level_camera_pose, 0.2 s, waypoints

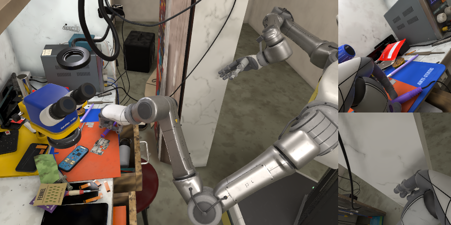R 291 568 965, -78 53 -34, -9 43 90, 104, tips 9 -10 133, 25 112 135, 7 113 135, -11 113 131. L -165 628 654, -28 95 15, 90 31 -30, 0, tips 18 -38 122, 19 -61 123, 7 -47 72, -11 -45 63. Camera 1360, 4 64 77, 100 -7 0
R573642491422553466491543590104t500500500i500500500m500500500r500500500 L459657414472595515590531470000t500500500i500500500m500500500r500500500

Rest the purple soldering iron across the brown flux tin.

L458657414472595515590531470000t501491497i502508496m500500497r500500498
